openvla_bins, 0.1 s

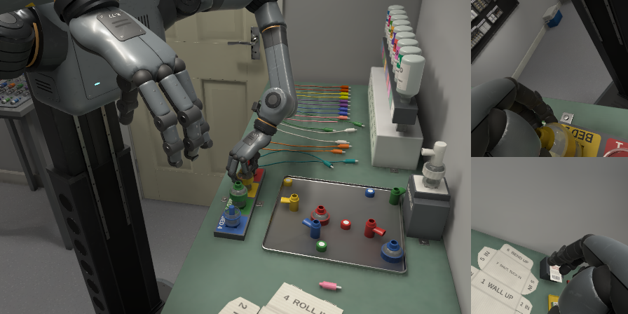R -88 -34 478, 4 84 53, 79 30 -53, 96, tips 17 -13 122, 29 106 123, 6 107 125, -18 107 121. L 26 49 1160, 4 85 53, 81 -34 48, 39, tips 21 -18 123, 26 -74 124, 6 -73 125, -14 -43 56. Base. Camera 729, -4 -85 -53

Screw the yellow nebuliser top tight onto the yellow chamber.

128 128 128 128 128 128 255 128 128 128 128 128 128 128 128 128 128 128 128 128 128 128 128 128 128 65 128 128 128 128 128 128 128 128 128 128 128 128 128 128 128
